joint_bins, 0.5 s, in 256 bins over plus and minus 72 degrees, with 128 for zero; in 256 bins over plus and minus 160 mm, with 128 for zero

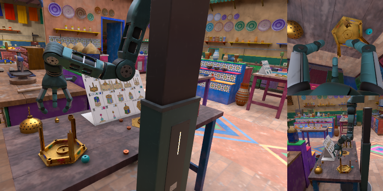R joints -75 8 103 -41 -102 -101, 239 328 186, 2 7 -100, -97 24 0, 65, tips 0 -41 153, 35 20 153, -35 20 153. Torso joints 834. Base. Camera -510 505 466, 71 -64 -29, -66 -75 6

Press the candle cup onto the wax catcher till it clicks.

161 134 115 139 156 96 113 128 128 128 128 128 128 128 128 128 128 128 128 128
